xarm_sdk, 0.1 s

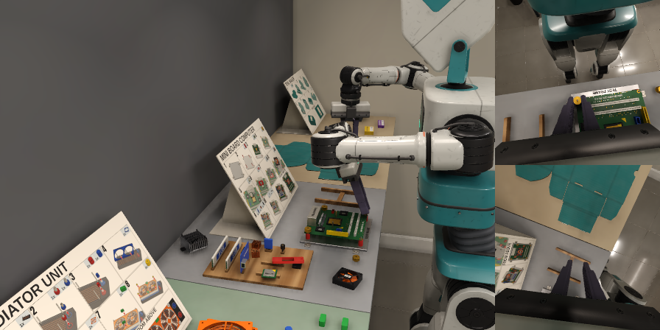R 370 -310 168, 0 0 -100, -97 -23 0, 26. L 284 -77 52, -34 0 -94, 0 100 0, 18. Base. Camera 193 1304 722, 31 -88 -36, -95 -32 -3
right.set_servo_cartesian([369.8, -310.1, 168.0, 179.9, 0.0, -76.8])
right.set_gripper_position(175)
left.set_servo_cartesian([284.3, -76.8, 52.0, 179.9, -20.0, 179.8])
left.set_gripper_position(118)
base.move(0.0, 0.0, 0.0)

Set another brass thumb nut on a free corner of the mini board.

right.set_gripper_position(173)
left.set_servo_cartesian([284.2, -76.9, 52.1, 179.4, -19.8, 180.5])
left.set_gripper_position(211)
base.move(0.2, 0.0, 0.0)
